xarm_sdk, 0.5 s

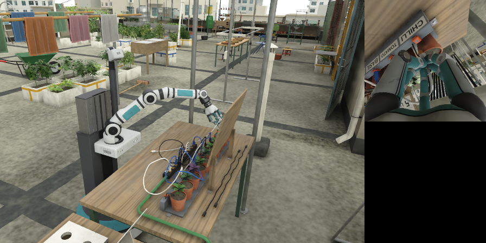R 734 434 139, 58 -1 -81, 81 0 58, 5, tips 0 -7 138, 10 -4 145, 9 8 142, -9 8 142, -10 -4 144. Base. Camera 1269 -1428 983, -38 83 -40, 91 42 3
arm.set_servo_cartesian([734.4, 433.8, 138.9, 144.5, 0.5, 89.7])
arm.set_gripper_position(25)
arm.move_thumb(0.0, -7.0, 137.8)
arm.move_index(9.7, -4.5, 144.9)
arm.move_middle(9.2, 7.9, 142.4)
arm.move_ring(-9.2, 7.6, 142.5)
arm.move_little(-9.6, -4.1, 144.3)
base.move(0.0, 0.0, 0.0)

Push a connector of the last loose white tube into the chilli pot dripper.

arm.set_servo_cartesian([735.1, 433.7, 129.0, 144.6, 0.6, 89.7])
arm.set_gripper_position(165)
arm.move_thumb(0.0, 12.6, 121.0)
arm.move_index(-32.2, 10.3, 94.4)
arm.move_middle(-16.9, -22.7, 100.8)
arm.move_ring(16.9, -23.1, 99.8)
arm.move_little(32.2, 11.0, 95.0)
base.move(-0.1, 0.1, 0.0)
